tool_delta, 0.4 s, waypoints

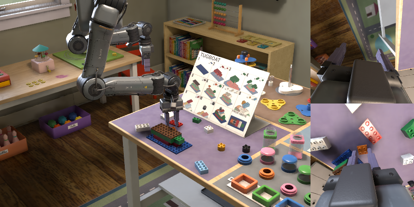R 43 917 1681, 0 100 0, 97 0 26, 32. L -79 813 2152, 0 100 0, 17 0 -99, 94. Base. Camera 952, -2 44 90, 100 3 0

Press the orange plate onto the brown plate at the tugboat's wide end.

R500501515500500501468 L500500500 B500500500
